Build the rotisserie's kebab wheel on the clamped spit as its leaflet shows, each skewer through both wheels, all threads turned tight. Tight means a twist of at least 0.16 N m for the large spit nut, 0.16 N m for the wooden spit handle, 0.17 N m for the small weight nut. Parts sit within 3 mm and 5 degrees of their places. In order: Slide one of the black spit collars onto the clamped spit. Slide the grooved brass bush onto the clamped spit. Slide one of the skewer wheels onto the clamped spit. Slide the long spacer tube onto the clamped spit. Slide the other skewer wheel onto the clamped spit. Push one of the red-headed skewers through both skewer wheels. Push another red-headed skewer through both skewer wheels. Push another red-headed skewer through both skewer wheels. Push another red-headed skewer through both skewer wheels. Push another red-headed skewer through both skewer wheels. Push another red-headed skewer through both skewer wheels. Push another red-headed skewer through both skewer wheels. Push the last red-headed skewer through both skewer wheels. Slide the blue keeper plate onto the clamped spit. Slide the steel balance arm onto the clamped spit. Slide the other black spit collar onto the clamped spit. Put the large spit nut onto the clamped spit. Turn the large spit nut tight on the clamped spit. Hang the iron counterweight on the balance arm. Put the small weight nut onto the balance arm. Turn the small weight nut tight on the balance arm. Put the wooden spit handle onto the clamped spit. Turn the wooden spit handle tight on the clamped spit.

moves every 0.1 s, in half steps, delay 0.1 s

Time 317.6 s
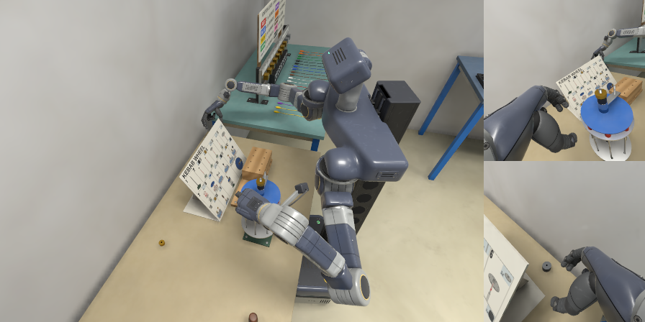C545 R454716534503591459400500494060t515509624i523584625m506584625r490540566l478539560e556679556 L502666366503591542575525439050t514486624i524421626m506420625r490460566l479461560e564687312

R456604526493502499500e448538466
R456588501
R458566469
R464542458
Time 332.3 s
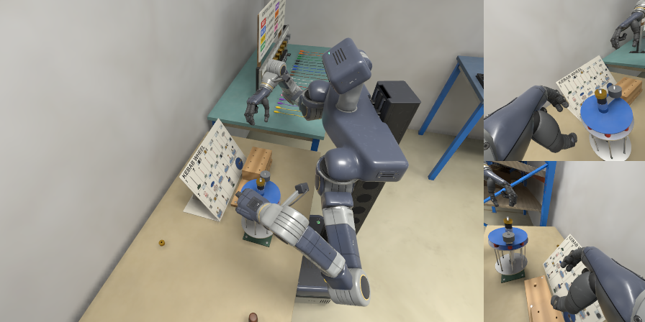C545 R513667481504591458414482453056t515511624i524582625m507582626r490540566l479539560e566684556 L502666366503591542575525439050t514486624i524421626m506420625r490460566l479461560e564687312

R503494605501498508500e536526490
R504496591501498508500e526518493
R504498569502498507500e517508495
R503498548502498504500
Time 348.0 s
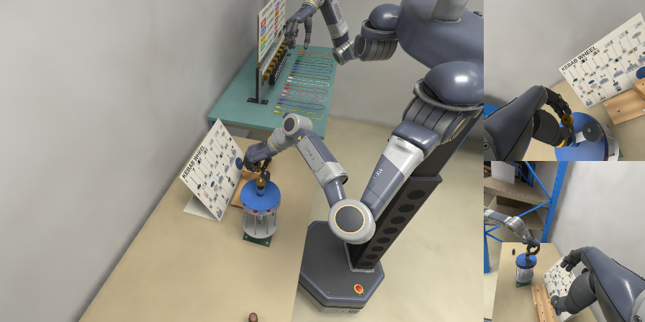C545 R551595497497591458417474451056t515511624i524582625m507582626r490540566l479539560e614621539 L509667408499600500598501480017t515470624i524439625m506438625r490457556l478458551e556630327

L518510507500502500500
hold
hold
L501498498
L503498500
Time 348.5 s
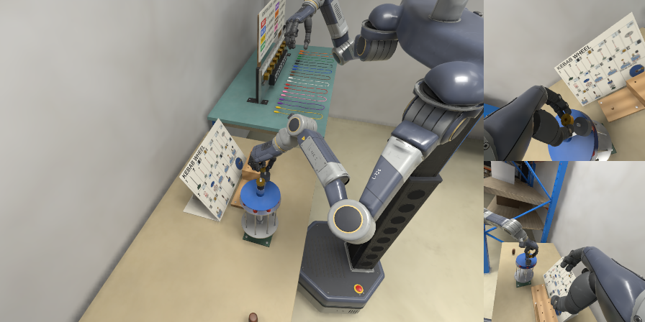C545 R551595497497591458417474451056t515511624i524582625m507582626r490540566l479539560e614621539 L512669409500600500598500479017t515470624i524439625m506438625r490457556l478458551e557632328

L510502503
L518506507
L516508505
L510510503
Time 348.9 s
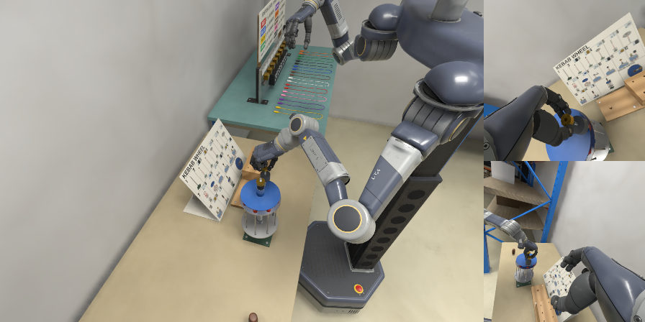C545 R551595497496591458417474451056t515511624i524582625m507582626r490540566l479539560e614621539 L514670411500600500598500479017t515470624i524439625m506438625r490457556l478458551e557633329

L504508501
hold
hold
hold
hold
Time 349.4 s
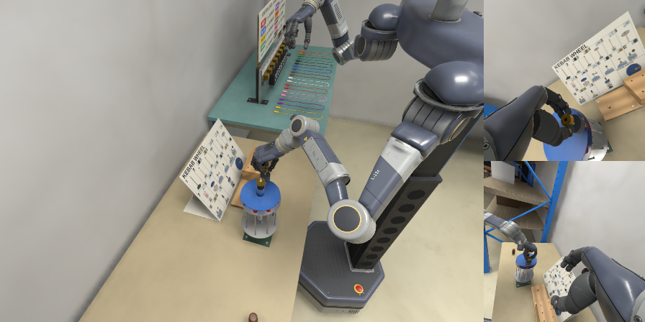C545 R551595497496591458417474451056t515511624i524582625m507582626r490540566l479539560e614621539 L514671411500600500598500479017t515470624i524439625m506438625r490457556l478458551e558634329

hold
L504498495
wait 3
L503500500
Lt502483495i499509498
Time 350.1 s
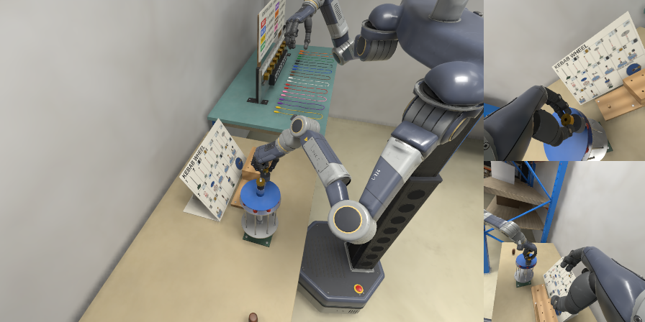C545 R551595497496591458417474451056t515511624i524582625m507582626r490540566l479539560e614621539 L514671411500600500598500479017t515470624i524439625m506438625r490457556l478458551e558634329

L503504500
L501508498
L501510498t501486496i498508497m500505498
L502510497t501489497i498506498m500504499
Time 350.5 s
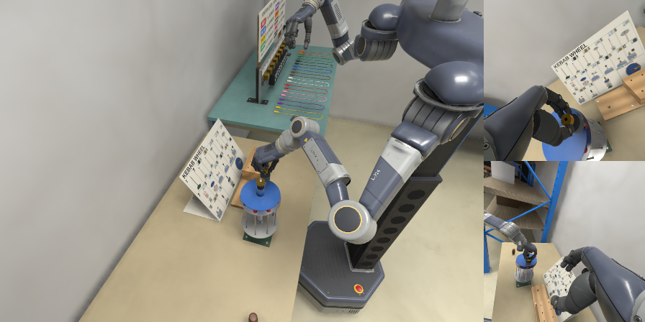C545 R551595497496591458417474451056t515511624i524582625m507582626r490540566l479539560e614621539 L514673411500600500598500479017t515470624i525439626m506438625r490457556l478458551e558635329

L502510497
L502508497i499507498
L501506498
L501498498t502487497m499506498
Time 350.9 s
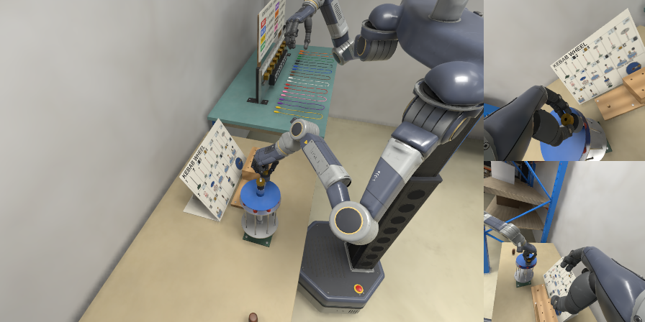C545 R551595497496591458417474451056t515511624i524582625m507582626r490540566l479539560e614621539 L514675411500600500598500479017t515470624i524439626m506438625r490457556l478458551e559635329

Lt502486496i498508498
hold
Li498508497
hold
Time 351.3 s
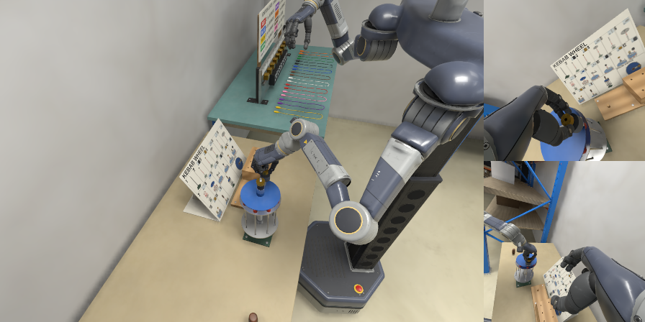C545 R551596497497591458417474451056t515511624i524582625m507582626r490540566l479539560e614621539 L514674411500600500598500479017t515470624i524439626m505438625r490457556l478458551e559635329

hold
L504502498501548498500
L504504498501594498500e505432427
L504502495501598498500
L502502497501586498500
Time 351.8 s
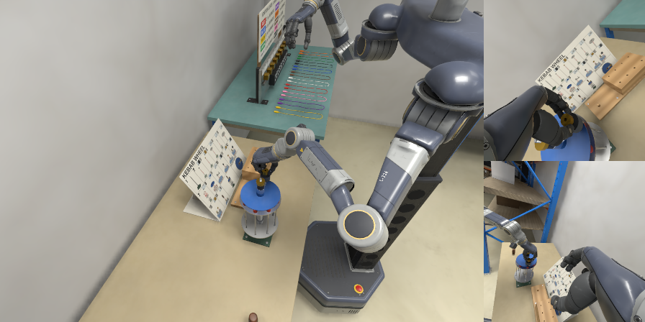C545 R551595497496591458417474451056t515511624i524582625m507582626r490540566l479539560e614621539 L515675411501600499580499439017t516470624i524439625m505438625r490457556l478458551e560628321

L501502498500578500500
L501502498502574501500
L500502497503574500500
L501502498501576498500t499486496
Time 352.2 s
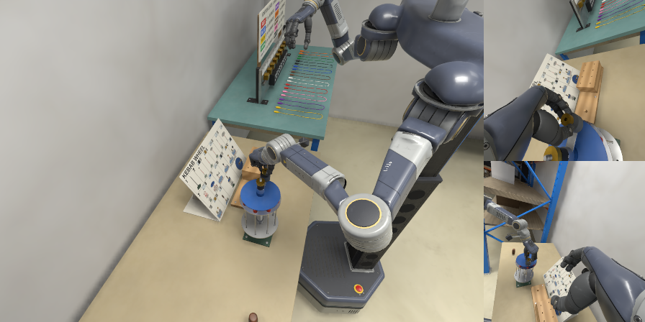C545 R551595497496591458417474451056t515511624i524582625m507582626r490540566l479539560e614621539 L514675411500600499533499406016t517470624i524438625m505438625r490457556l478458551e555613316

L501502498500584500500
L501502498500592500500
L501502498500600500500e449504570
L501502498500608500500
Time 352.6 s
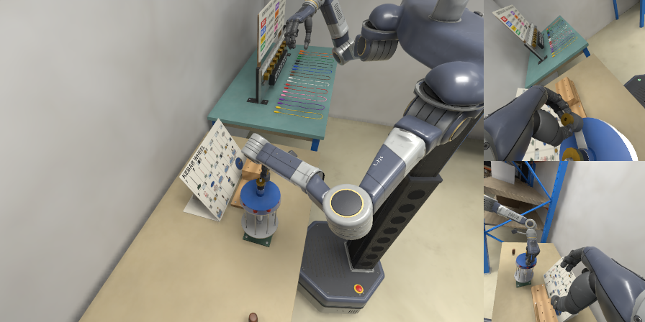C545 R551595496496591458417474451056t515511624i524582625m507582626r490540566l479539560e614621539 L514675411500600499469499405016t516470624i524438625m505438625r490457556l478458551e548614323

L501502498500614500500e437480601
L503502500498616499500
L503502500498618499500e452470615
L503502500498618499500
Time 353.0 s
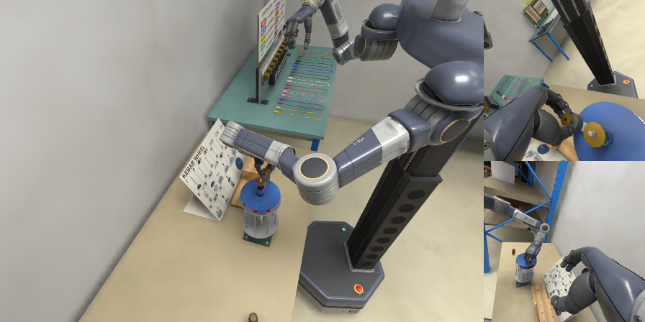C545 R551596497496591458417474451056t515511624i524582625m507582626r490540566l479539560e614621539 L514675411500600500404500471016t516470624i524438625m505438625r490457556l478458551e534609349

L503500500498590499500
L503500500498544499500
Lt499487496
hold
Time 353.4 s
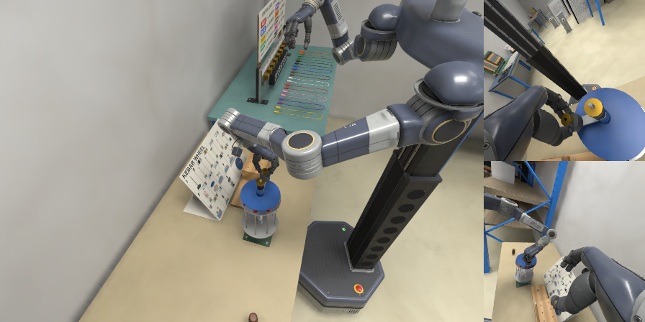C545 R551596497496591458417474451056t515511624i524582625m507582626r490540566l479539560e614621539 L514675411500600500401500512017t516470624i524438625m505438625r490457556l478458551e532607359

hold
L503500500499498502500t499494499i499504499m500503499
L503500500499488502500t501500500i500500501m500501500e501496493
L504498498502452501500t500501500i500498500m500498500
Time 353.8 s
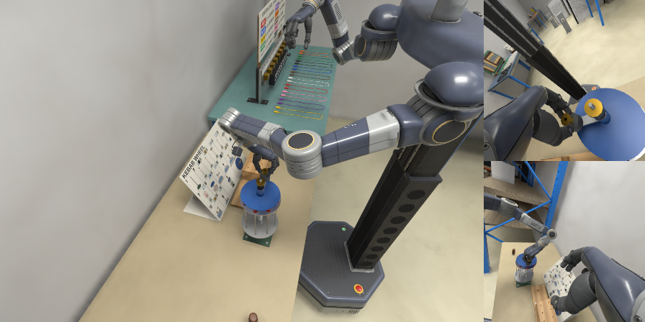C545 R551595497496591458417474451056t515511624i524582625m507582626r490540566l479539560e614621539 L514674411500600499401500510017t515470624i524438626m505438625r490457556l478458551e532607360

L504498495502414501500t500502500i500497500m500497500e520520424
L503498492500394500500t500503500i500497499m500496500
L503498492500388500500t500504500i500494500m500494500r500501502l500501501e543526398
L504498495502386501500t500503500i500495500r500500504l501503503e551520397
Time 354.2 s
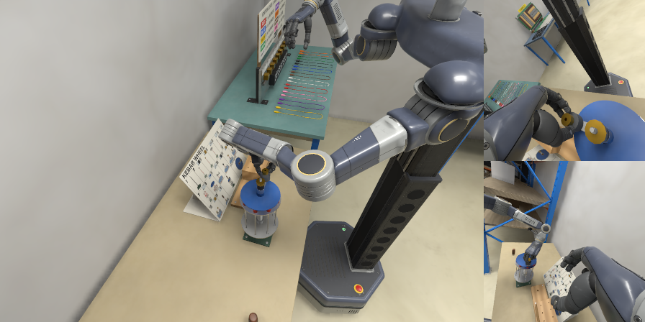C545 R551596497497591458417474451056t515511624i524582625m507582626r490540566l479539560e614621539 L514674411500600499415499448024t515474624i524434626m505434625r490457556l478458551e536610345

L504498498503388500500m501497500r500501505l500501504
L504498498503394500500r500501503l501501503e558512418
L501500498500400500500r500503504l501500505
L501500498500408500500r500502504
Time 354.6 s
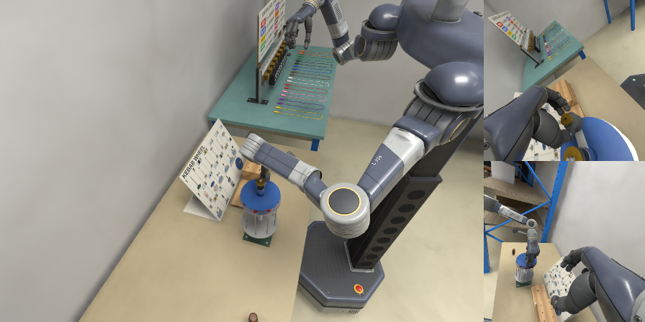C545 R551595496496591458417474451056t515511624i524582625m507582626r490540566l479539560e614621539 L514674410501600499481499402031t515476624i524430626m506430625r490458561l478460555e548614324

L504500498502416501500r500501504l500500504e534500463
L506500499500422500500e541538481
L506498499500424500500e540562498
L501498498500422500500r500500501
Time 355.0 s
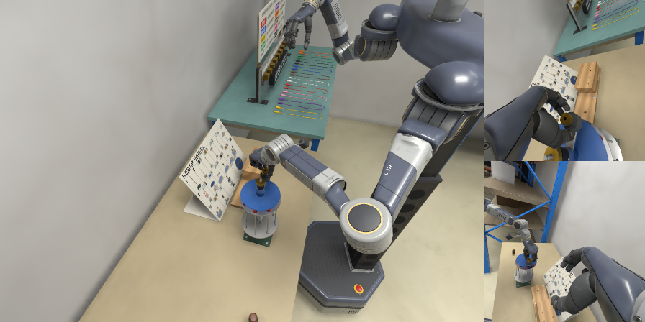C545 R551595497497591458417474451056t515511624i524582625m507582626r490540566l479539560e614621539 L515674411501600500543499410031t515476624i524430626m506430625r490460565l478461559e556616316

L501498498499420502500
L501500498499410502500
L500500500499398502500
L500500500498390499500e489570594
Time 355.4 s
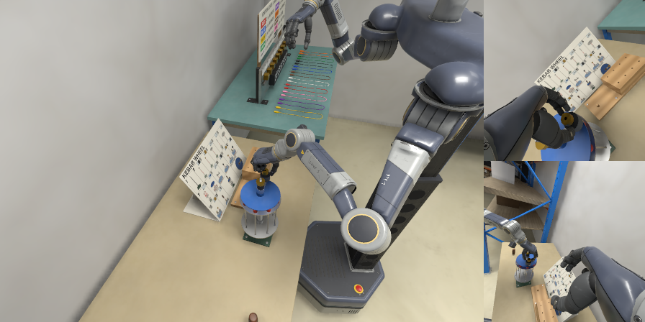C545 R551595496496591458417474451056t515511624i524582625m507582626r490540566l479539560e614621539 L515674411500600501589500454031t515476624i524430626m506430625r490460566l478461560e562631321

L501502498498390499500
L502502497497424500500
L505502497497470500500
L504502495497494500500
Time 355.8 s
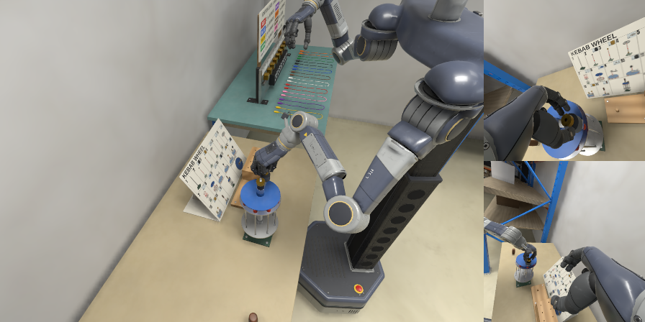C545 R551596497497591458417474451056t515511624i524582625m507582626r490540566l479539560e614621539 L514674411500600501599500516031t515476624i524430626m506430625r490460566l478461560e560643340

hold
Lt500497500i499504500m500502500
L504500498t500495500i499506500m500505500
Lt500495500i500506500
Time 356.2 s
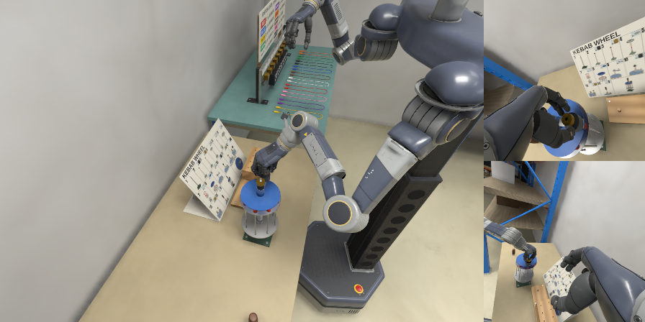C545 R551595496496591458417474451056t515511624i524582625m507582626r490540566l479539560e614621539 L515674411500600501598500517026t515473624i523433626m506432625r490460566l478461560e560643341

Lt500495500i500506500m500505500
Lt500498499i500503499m500501499
Lt501483495i498510497m500508497r500499498l501500498
L502500497500504500500t503470488i498516494m499514494r500500497
L501498498500538500500t504466485i497518493m499515493r500500497l501500497e504482460
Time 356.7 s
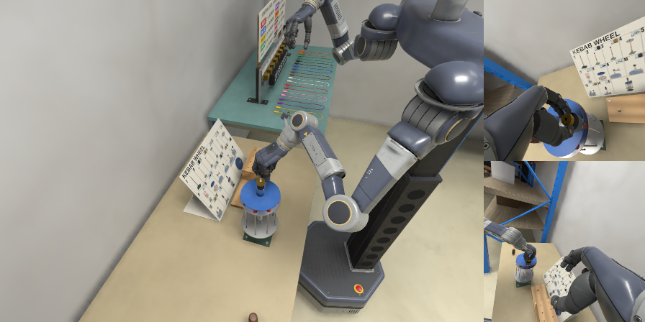C545 R551596497497591458417474451056t515511624i524582625m507582626r490540566l479539560e614621539 L515674411500600500599500517019t515470624i524436626m506436625r490460566l479461559e560643341

L501498498500584500500t504468486i497519493m499515494r500500497
L502498497500608500500t503476491i497514495m500511496r500500497l501500498e515442402
L502498497501612498500t503479493i498513496m500510497r500500497l500500498
L502500497501602498500t502479492r500500497l500500498
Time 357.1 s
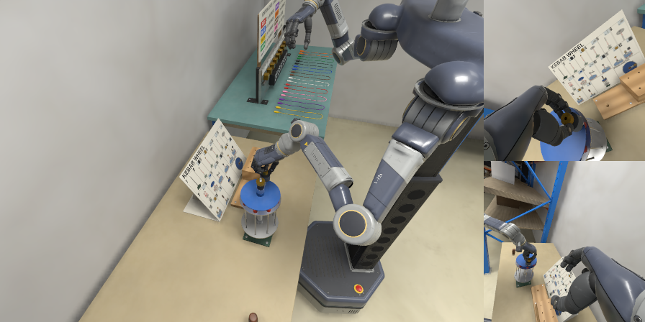C545 R551595497496591458417474451056t515511624i524582625m507582626r490540566l479539560e614621539 L515674411500600499594500465016t515468624i524437625m505438625r490460562l479461556e562636326

L503500500503588500500l500500498
L503500500503582500500t500481493m501508496r500499497l500499498
L501498498500578500500t500483494i498512496l500499498
L501498498500578500500t500483495m501507497l500499498
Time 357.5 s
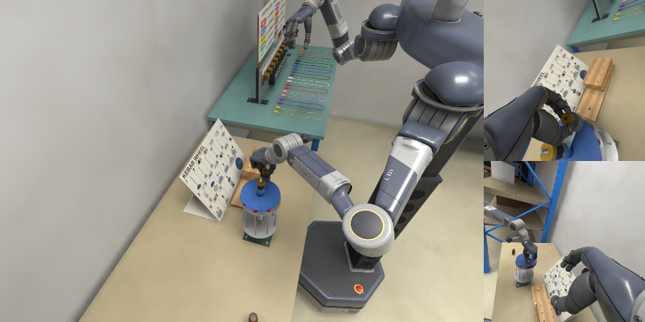C545 R551595496496591458417474451056t515511624i524582625m507582626r490540566l479539560e614621539 L515675410501600500548499413016t516468624i524437626m505438625r490460559l479460553e558619316

L501498498501580498500t499484495i498511496m500507497r499499499
L501500498501590498500t499482494l500499499
L503500500502600501500r500499499
L503500500502608501500t500481493i498512496m499508496r500499499e440488575
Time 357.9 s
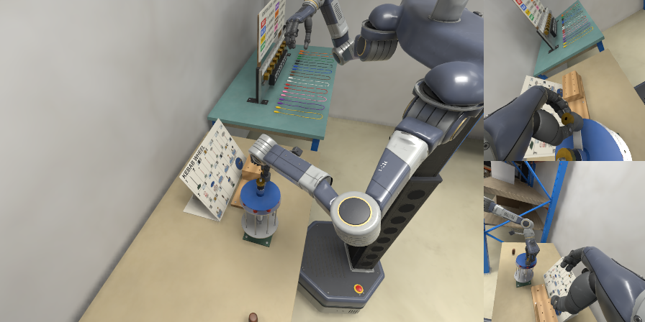C545 R551595497496591458417474451056t515511624i524582625m507582626r490540566l479539560e614621539 L514674410501600499488499401017t516469624i524437625m506438625r490459557l478459551e551616322

L503500500500612500500t501478492i498514496m499510496r500498499
L503500500500612500500t501477492e439474602
L503498500500612500500t501476491i498515495m500511495
L504500498500614500500e458468607
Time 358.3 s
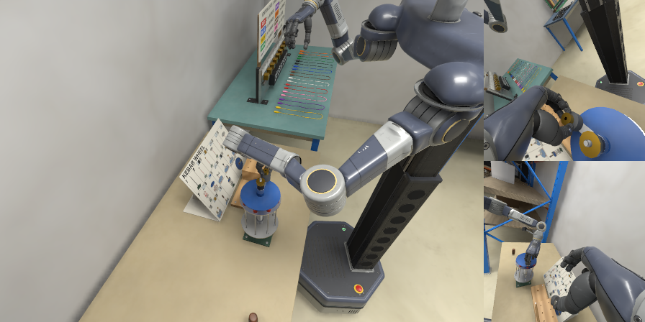C545 R551595497497591458417474451056t515511624i524582625m507582626r490540566l479539560e614621539 L514674411500600500413500451016t516468624i524437626m505438625r490457556l478458551e536611346

L504500498500608500500t501478492i497514495m501510496
L501498498499570502500t501480493i497513496m500509497
L502498497499526502500t500481493i497512496m500508497
Lt500482494i498512496
